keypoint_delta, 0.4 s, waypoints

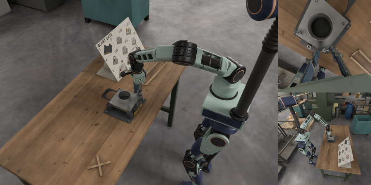R -21 1043 1003, 0 100 0, -38 0 93, 43. Base. Camera 1140, -1 72 69, 100 1 0

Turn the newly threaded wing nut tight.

R500499500492501546509501455 B500500500
